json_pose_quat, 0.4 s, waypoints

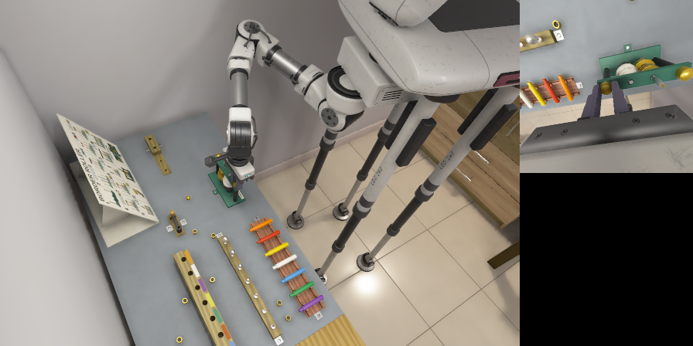R 555 41 114, 0 1 -100, 25 -97 -1, 20. Base. Camera 761 652 1056, -25 -54 -81, -95 29 10
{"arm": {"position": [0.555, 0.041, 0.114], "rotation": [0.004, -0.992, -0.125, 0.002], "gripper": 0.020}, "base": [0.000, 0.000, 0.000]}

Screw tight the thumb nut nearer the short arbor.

{"arm": {"position": [0.557, 0.039, 0.114], "rotation": [0.002, -0.997, -0.080, -0.001], "gripper": 0.000}}
